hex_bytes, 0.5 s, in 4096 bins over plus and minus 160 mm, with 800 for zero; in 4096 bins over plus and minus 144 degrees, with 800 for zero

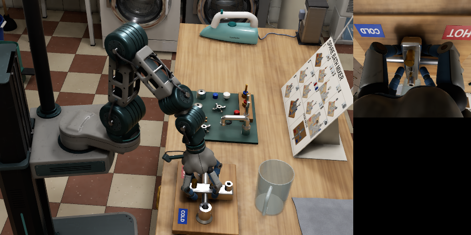R 126 1168 1081, 22 97 -11, 74 -9 67, 69, tips 0 -44 158, 44 0 157, 0 45 157, -45 0 158. Base. Camera 1221, 2 63 77, 100 -3 0

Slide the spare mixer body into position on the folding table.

7FD7FC802800800800C748008C67B96DA80079E8006D379D92C800797800800800
